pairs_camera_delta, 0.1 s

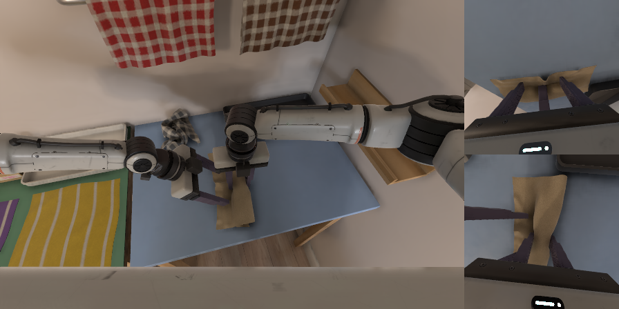R 20 86 615, 0 56 83, 99 -13 8, 42. L -33 92 610, 61 35 71, -17 -82 55, 95. Base. Head 0 56. Camera 574, 0 -56 -83

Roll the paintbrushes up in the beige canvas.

R: position x=+0 y=+0 z=+0 grip=-1 | L: position x=-3 y=+2 z=+3 rotation rx=-0.1 ry=-0.3 rz=+0.2 | base forward=+0 left=+0 turn_left=+0.0
